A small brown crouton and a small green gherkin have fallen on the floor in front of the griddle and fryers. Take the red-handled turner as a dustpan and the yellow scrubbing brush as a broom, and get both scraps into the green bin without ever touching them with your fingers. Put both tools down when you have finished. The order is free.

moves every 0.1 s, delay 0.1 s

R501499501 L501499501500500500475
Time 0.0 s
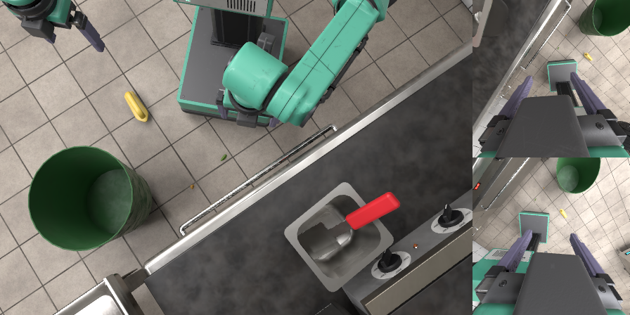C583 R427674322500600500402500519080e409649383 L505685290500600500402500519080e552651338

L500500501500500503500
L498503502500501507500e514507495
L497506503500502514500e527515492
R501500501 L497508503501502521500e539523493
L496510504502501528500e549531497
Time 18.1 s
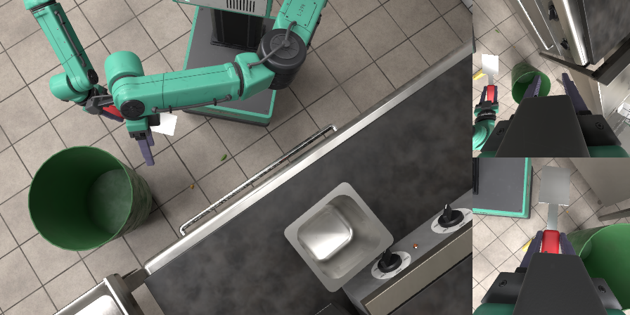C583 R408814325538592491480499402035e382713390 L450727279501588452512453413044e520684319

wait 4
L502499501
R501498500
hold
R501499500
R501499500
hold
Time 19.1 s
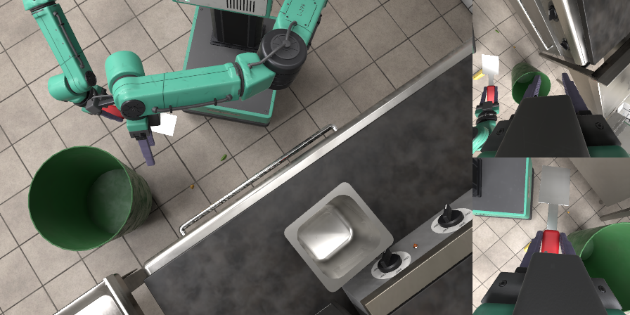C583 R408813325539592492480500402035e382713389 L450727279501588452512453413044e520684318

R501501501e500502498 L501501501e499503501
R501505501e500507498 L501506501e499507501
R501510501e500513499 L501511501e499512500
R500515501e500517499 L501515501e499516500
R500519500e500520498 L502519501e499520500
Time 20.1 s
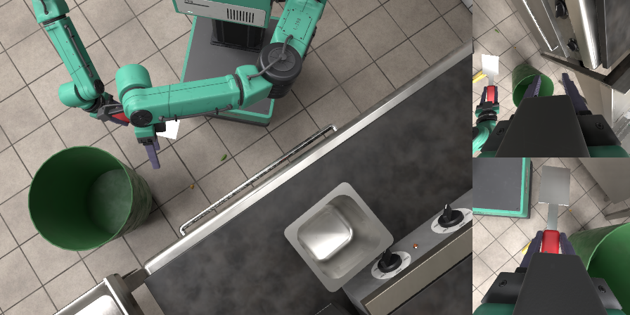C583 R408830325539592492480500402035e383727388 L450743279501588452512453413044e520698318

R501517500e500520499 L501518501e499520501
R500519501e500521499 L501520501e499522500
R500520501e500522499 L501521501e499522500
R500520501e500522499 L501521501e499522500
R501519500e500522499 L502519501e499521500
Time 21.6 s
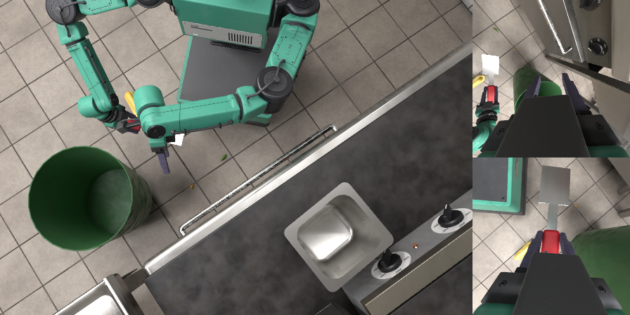C583 R408863325539592492480500402035e383761388 L450777279501588452512453413044e521732318

R500520500e500523500 L501520500e499522500
R501518500e500521500 L501518500e499521500
R501514501e500518501 L501514501e499519501
R500509500e499513501 L501510501e498514501
R500504500e500507500 L501505501
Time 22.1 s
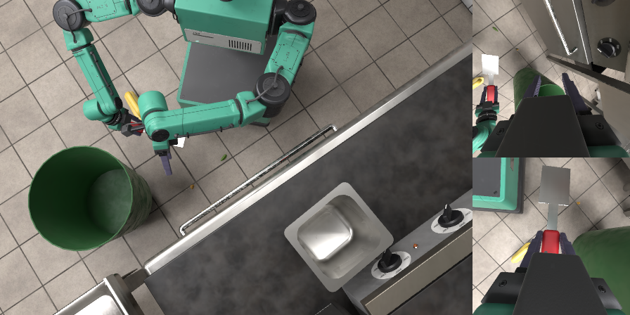C583 R408873325538592492480500402035e382772389 L450786279501588452512453413044e520742318

hold
hold
hold
hold
R500500501 L501501500
R501503501e500505499 L501504501e499506500
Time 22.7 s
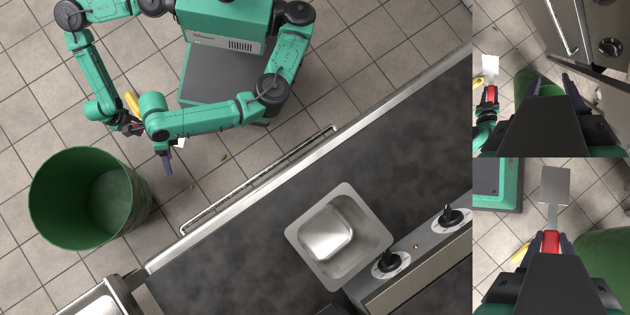C583 R408874325539592492480500402035e382773389 L450787279501588452512453413044e520744319

R501508500e500511499 L501508501e499511500
R500513500e500516499 L501513501e499515501
R500517500e500519499 L501518500e499519501
R500520500e500523499 L501521500e499523500
R501524501e501525498 L501524501e499524499
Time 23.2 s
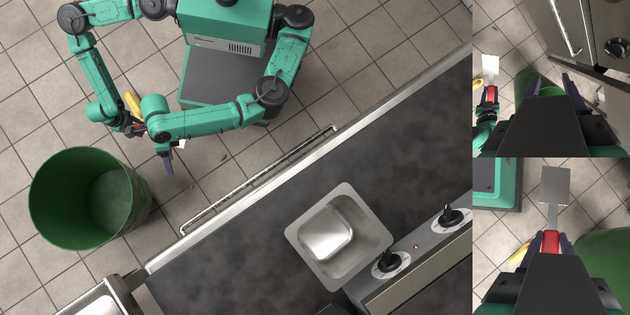C583 R408880325539592492480500402035e382779389 L450793279501588453512453413044e520750319

R501525501e501524497 L501526501e500523499
R500522500e501522498 L501523500e499522500
R499519500e500521499 L501520501e499521500
R500519500e500521499 L501519501e499521500
R500520500e500522499 L501520501e499521500
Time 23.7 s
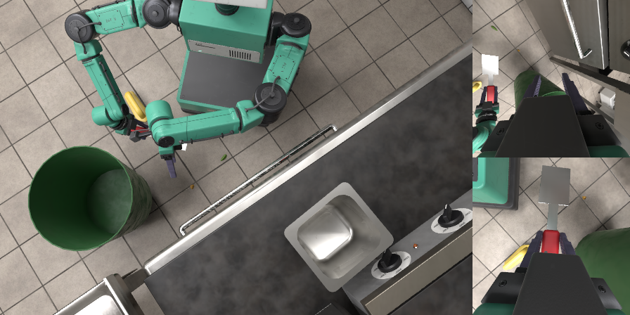C583 R408893325539592492480500402035e383792389 L450806279501588452512453413044e521762318

R500520500e500522499 L500521500e499522500
R500519501e500521499 L500519500e499521500
R500517500e500520499 L501518501e499520500
R500518500e500521499 L501519501e499521500
R501519500e500521499 L501519501e499521500
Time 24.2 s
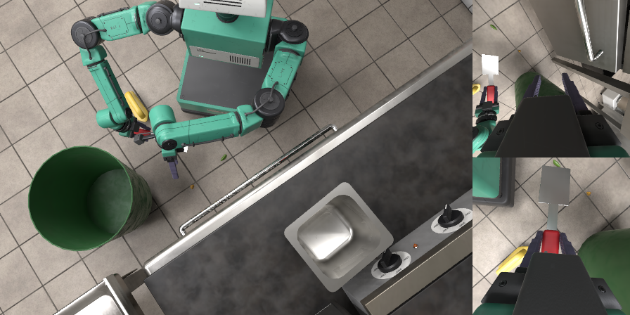C583 R408904325539592492480500402035e383803388 L450818279501588452512453413044e520774318

R501519501e500521499 L501519501e499521500
R500519500e500521499 L501520501e499521500
R500520500e500522499 L501520500e499521500
R500519500e500522499 L501520500e499521500
R500519501e500522499 L500520501e499521500
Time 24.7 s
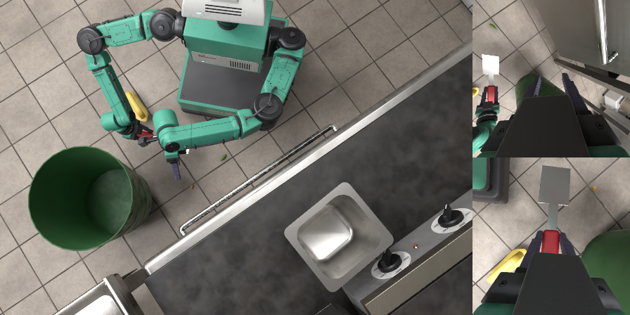C583 R408916325539592492480500402035e383815388 L451829279501588452512453413044e520785318

R500518500e500521499 L500519501e499520500
R500518500e500520499 L501518500e499520500
R500518500e500520499 L501519500e499521500
R500519500e500521500 L501519500e499521500
R500518501e500521500 L501518501e499520501
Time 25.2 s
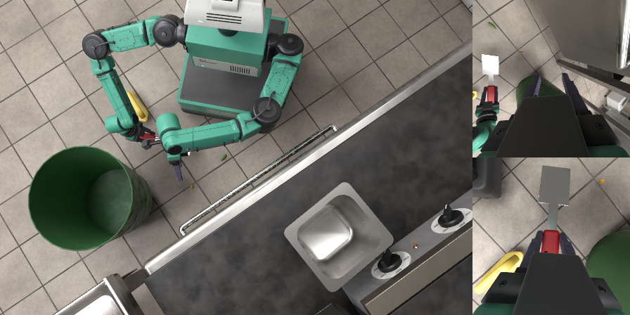C583 R408927325539592492480500402035e383826388 L450840279501588452512453413044e520796318

R500515501e499519501 L501515501e499519501
R500510500e500515501 L501511500e499515501
R500505500e500509500 L500505500e499507501
Le499503500
hold
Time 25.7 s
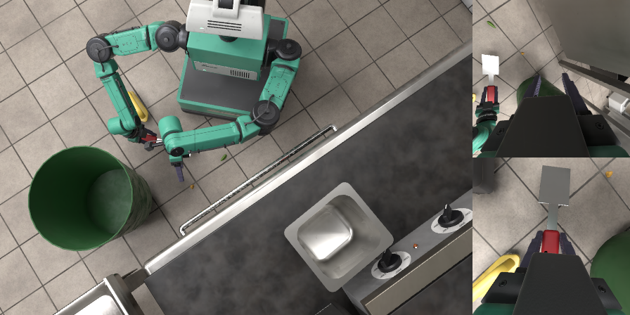C583 R408934325539592492480500402035e382834389 L450847279501588453512453413044e520804319

hold
hold
hold
R498502498500500499500
R495506496500500498500
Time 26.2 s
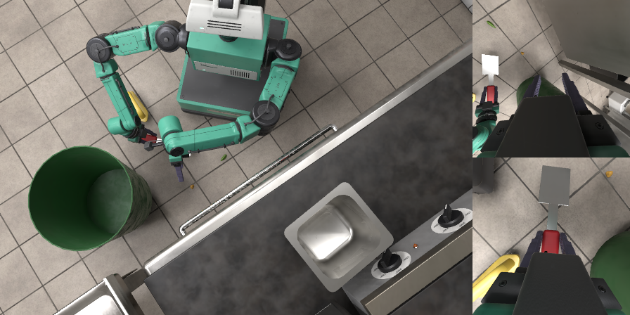C583 R408934325539592492480500402035e382834389 L450847279501588452512453413044e520805319

R491511495499500497500
R489516494499500495500
R488521494499500493500
R489523494498500492500
R493523497498500493500
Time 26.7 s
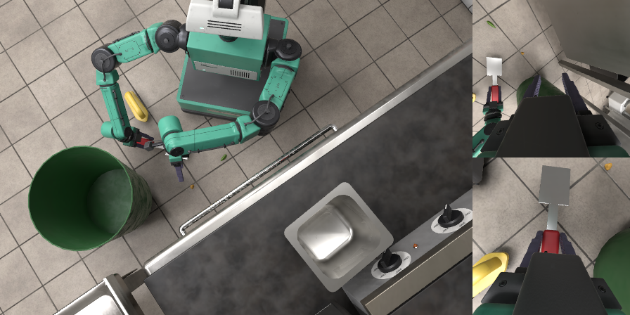C583 R403943322549587491480501402035e385840383 L450847279501588452512453413044e520805319

R496521499498500494500
R498516500499501496500
R499511500499501498500
R499507500499500499500
R499504501
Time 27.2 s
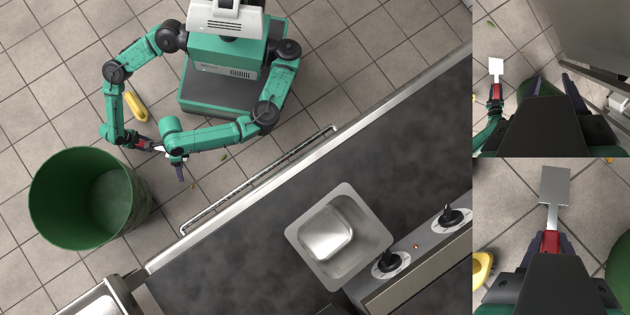C583 R401953321557582488479500402035e391850375 L450847279501588452512453413044e520805319

hold
hold
R500500500501500501515
hold
hold
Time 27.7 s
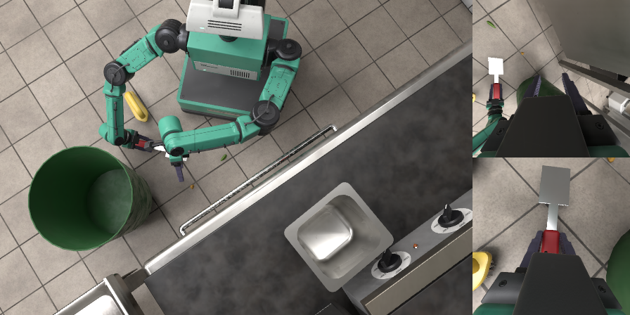C583 R401953321557581489480500402035e392852374 L450847279501588452512453413044e520805319

hold
R499498500
R498495500
R497490501
R494483502
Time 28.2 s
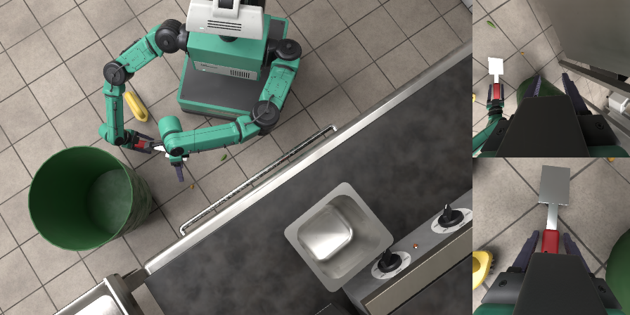C583 R401953321557582489480501402050e392851374 L450847279501588452512453413044e520805319

R492476503
R491469505501502500500
R491463509502505500500
R491460517504509502500
R492462526505513503500
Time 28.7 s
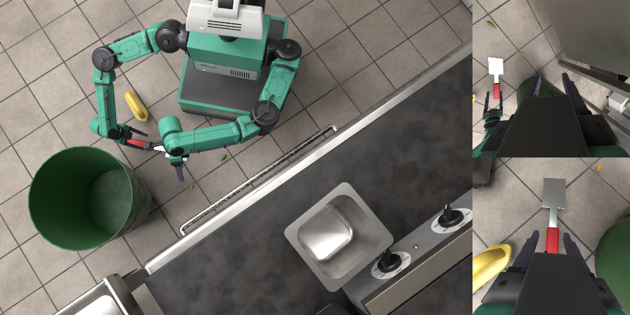C583 R396937325555583487474502403050e385841383 L450848279501588452512453413044e520805319

R492467535506517505500
R492475543507521506500
R492485548506525507500e505460545
R491494550504527508500e511463542
R491500545502525507500
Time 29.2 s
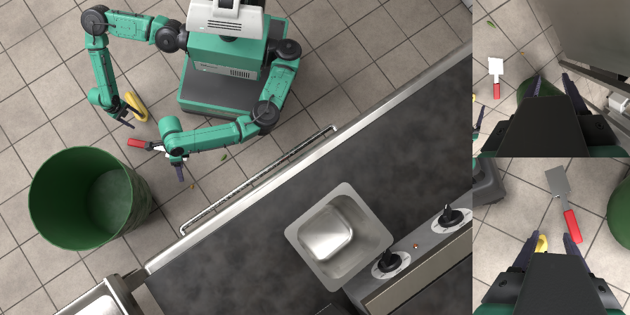C583 R391924346537590478439506421050e382819407 L450848279501588452512453413044e520805319

R492503539500521506500
R494503528499515504500
R496502517499510502500
R498501508500505501500
hold
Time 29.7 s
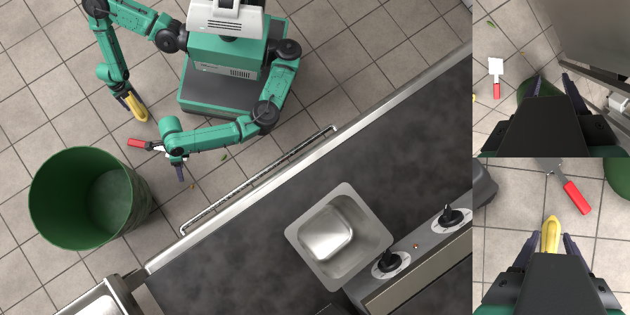C583 R388925362522593469417501444050e388807418 L450847279501588452512453413044e520805319

hold
hold
hold
R500500500
hold
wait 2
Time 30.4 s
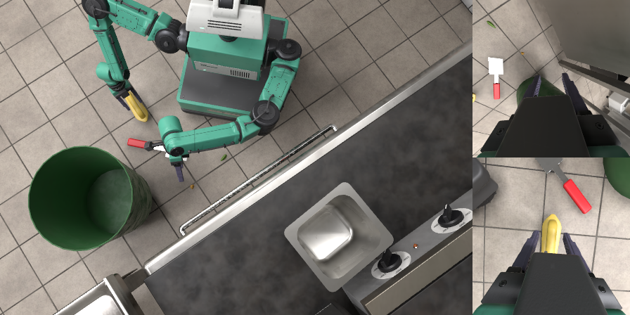C583 R387926362521593469417500444050e388806418 L450847279501588452512453413044e520805319

R500503500
R500507500500501500500
R500513500
R499518500
R499524500
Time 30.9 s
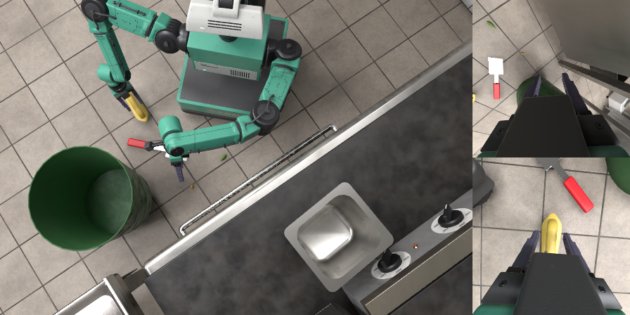C583 R387930362521593469417501445050e386809416 L450847279501588452512453413044e520805319

R499526500500501501500
R499525500
R499521501
R498516500
R499511501
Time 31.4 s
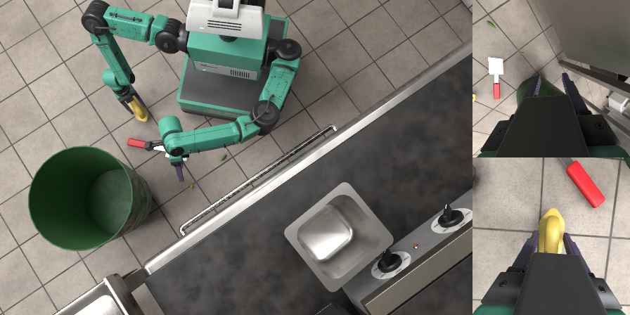C583 R387944362521593469416501445050e383818409 L450847279501588452512453413044e520805319

R499506501
R499503500
hold
hold
R499503501500500500460
R499503501500500500460
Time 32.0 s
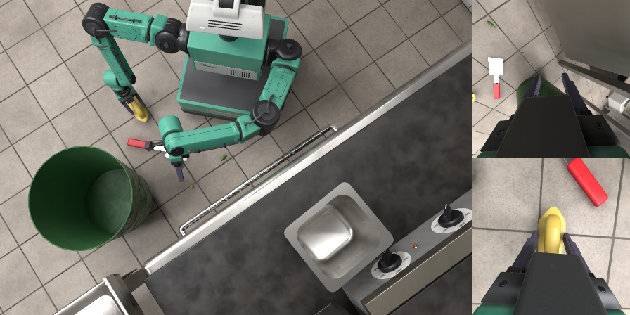C583 R387945362521593469416500445050e382821408 L451847279501588452512453413044e520805319

R499503501500500500460
R500503501500500500461
hold
hold
R501500501
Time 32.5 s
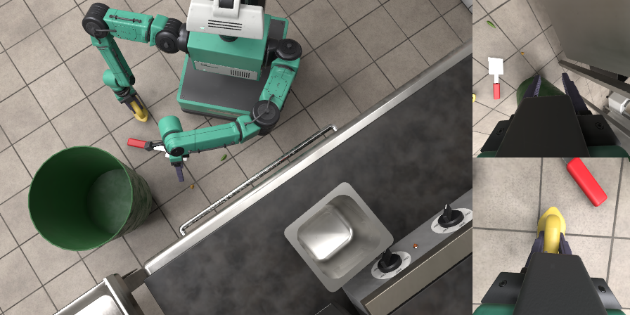C583 R387945362521593468416500445026e382821408 L450847279501588452512453413044e520805319

R501494501
R501483499
R501470495
R504466486
R510469474499500500500
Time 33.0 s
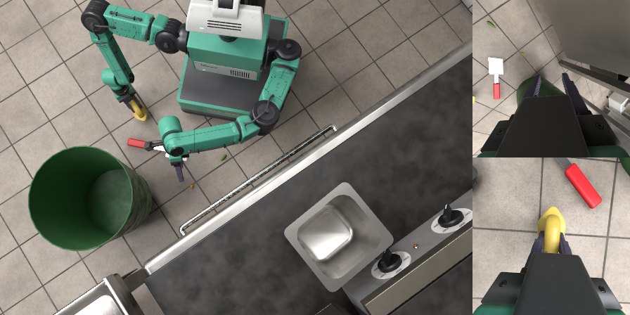C583 R387939361520593469416500445026e383816411 L450847279501588452512453413044e520805319

R516476461
R521483449499501500500
R526489443
R529493442500502501500
R531495442501503502500
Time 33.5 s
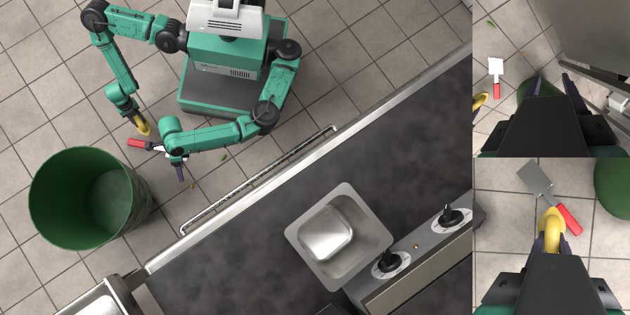C583 R396928339520593468416500446026e383817409 L450847279501588452512453413044e520805319

R533497444501503503500
R535499446502503504500
R536501446502503504500e509538452
R536503446502502503500e515534448
R536505447501501503500e522530447
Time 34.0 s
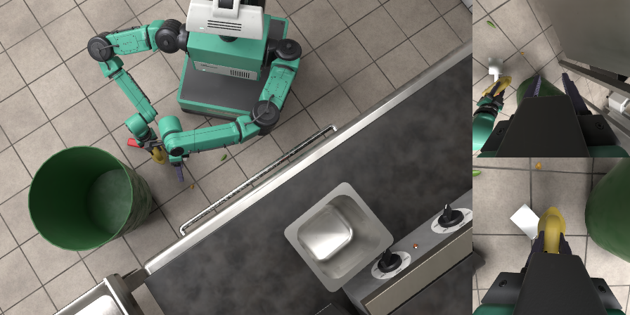C583 R414927308513595471413497450026e383838388 L450847279501588452512453413044e520805319

R536506447501500502500
R534507445
R531509443499498498500
R527510442497495496500
R522512447496494496500
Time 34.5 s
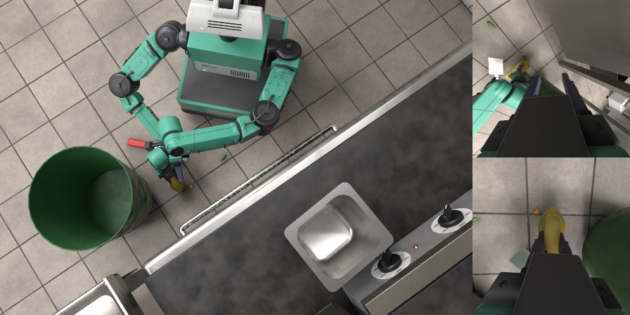C583 R432932278512596474414497450026e400851360 L450847279501588452512453413044e520805319

R516516457496495496500
R512520473496497497500
R510521490497498498500
R511518503
R515512511499499500500
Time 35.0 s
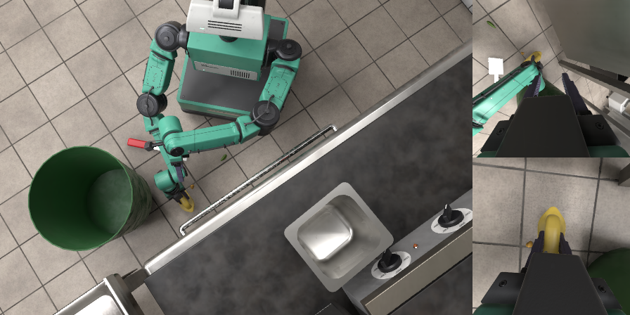C583 R442941259521593470418500443026e423855345 L450847279501588452512453413044e520805319

R520508519
R524508524501499499500
R526507524501498499500e488505510
R525500522500498500500 L501499501
R524499521500498500500
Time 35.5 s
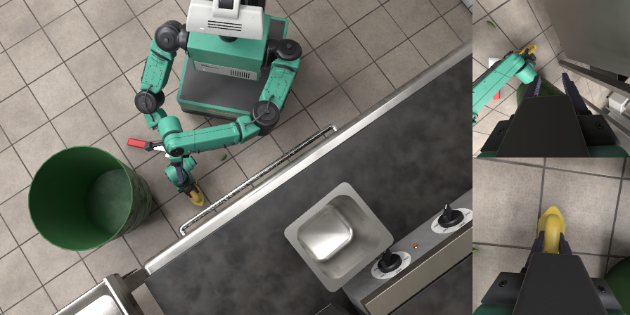C583 R453945267521593470419500442026e418858350 L450848279501588453512453413044e520805319

R524499521500498499500
R523500521500498499500
R522500521500498500500
R521499519500498500500
R519499516500498500500
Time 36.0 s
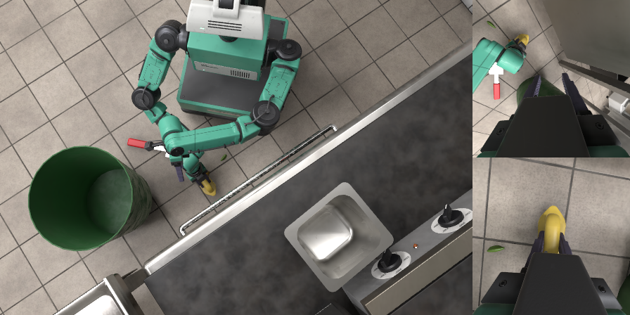C583 R466945279523593470421500439026e415861354 L451848279501588452512453413044e520805319

R517499515
R517500515500499500500
R514500513500499500500
R512500511
R507498507500499500500
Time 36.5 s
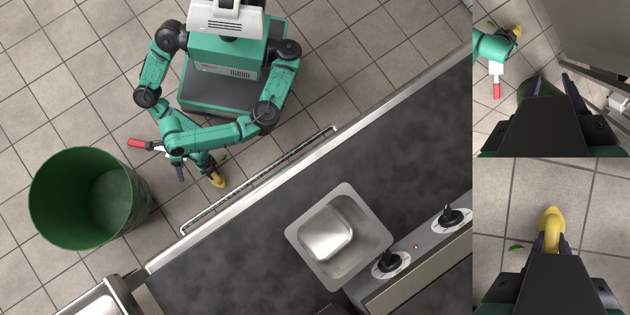C583 R475945287523593470422499437026e416864357 L451848279501588452512453413044e520805319

R501495501
R495491495500499500500
R492486491
R492485492
R494487494
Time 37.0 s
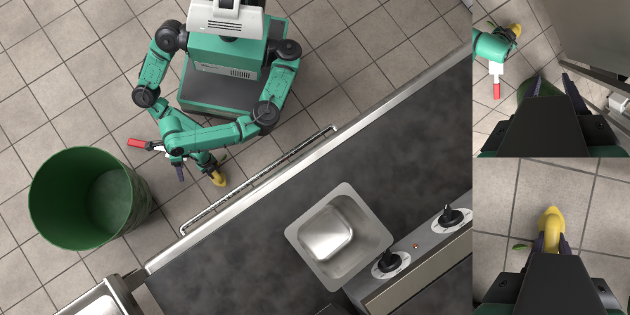C583 R475942286524593471423500436026e414863357 L451848279501588452512453413044e520805319

R496491496
R498495498
hold
hold
hold
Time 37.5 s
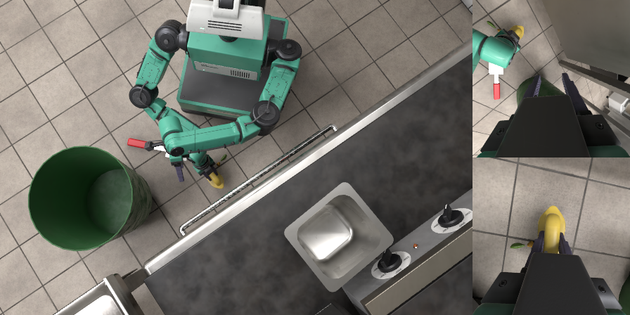C583 R473938284524593471423499436026e413861356 L451848279501588452512453413044e520805319

hold
hold
hold
hold
hold
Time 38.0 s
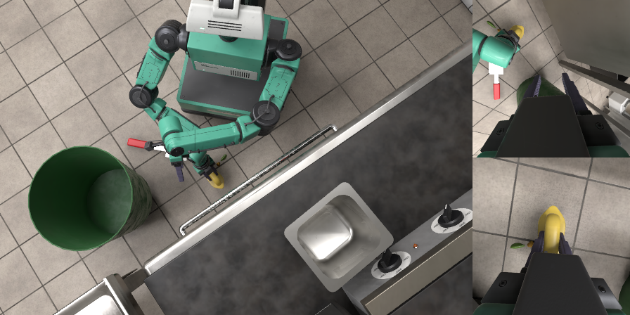C583 R473938284524593471423499436026e413861356 L451848279501588452512453413044e520805319

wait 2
R501500498
R504502496
R507504493500499500500
R509506490
R510507489500499500500
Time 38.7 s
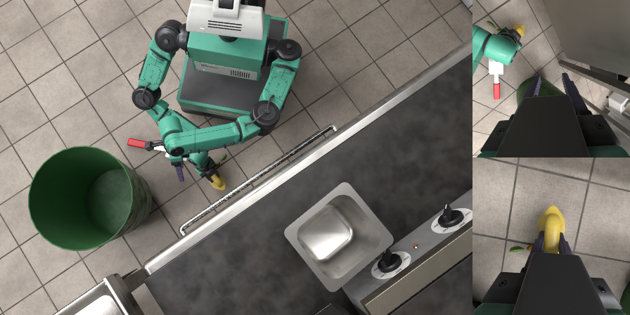C583 R475940282524593471424500435026e415861355 L451848279501588452512453413044e520805319

R509508490500499500500
R506508493
R503507496e508499495
R502505499
R501503500
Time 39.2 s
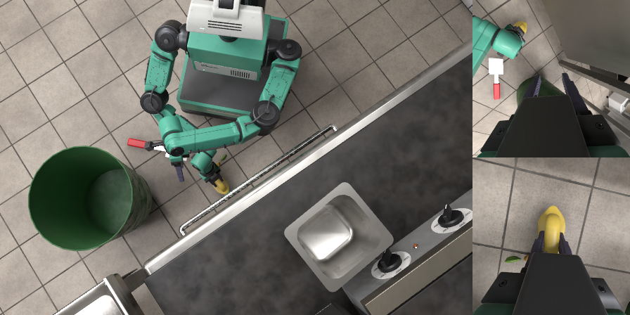C583 R479945278524593472424500435026e423862351 L451848279501588452512453413044e520805319

hold
hold
R499502501501500500531
hold
hold
hold
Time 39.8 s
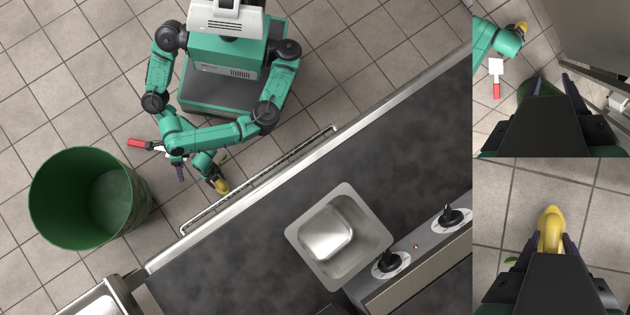C583 R479945278524593472424500435056e424862351 L451848279501588452512453413044e520805319

R500498500
R500494500
R500487500
R499478500499500499500
R498470500499500498500 L500500501500499500500
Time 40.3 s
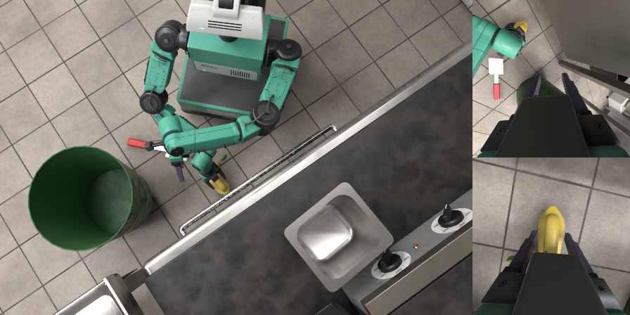C583 R479942278524593472424500435057e422862350 L451848279501588452512453413044e520805319

R491465501496501496500 L501505501500496502500
R483463502491503492500 L503512501500492505500
R471467504485504487500 L506523503500485508500
R461471506479503485500 L507532504500478510500
R453478511474500486500 L508540506499472513500
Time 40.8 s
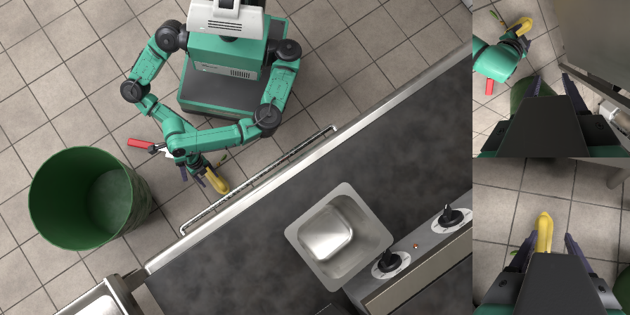C583 R469924279536582455421500438057e406858360 L452855280502588453531455417044e522808317

R450484518472497489500 L509545508499468515500
R451494527474490494500 L509547509500466515500
R455503534477484500500 L509546509501466515500
R457512539483481505500 L509545510501466515500
R459520542490479509500 L509544509502466515500
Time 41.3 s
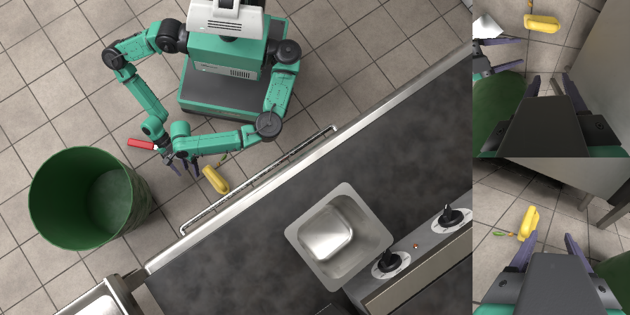C583 R443920292554551433432479430057e389853390 L457880284506589455583471453044e525820315

R459525541497478511500 L510543508504466514500
R458529540504479512500 L512543507506466514500
R454530537511482512500 L513543505507466513500
R449528533516485512500 L514542503510467512500
R447524528519489511500 L515541501512467511500
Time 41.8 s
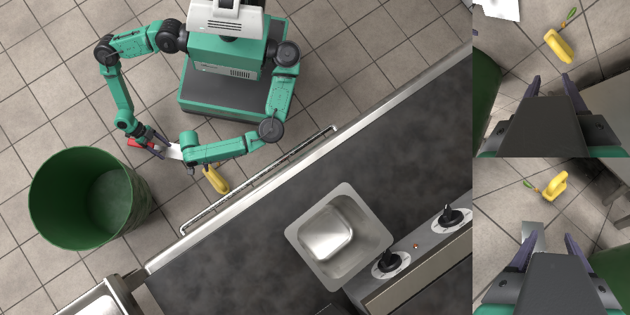C583 R420934313563565457467473410057e385843391 L463905288508595469599496513044e528834315

R448520523520492509500 L516540499513468510500
R456514516518495507500 L516535497513472509500
R466509510514497505500 L513529497512477507500
R479504506509498503500 L510520497510484505500
R491501503505499502500 L507512498507490503500
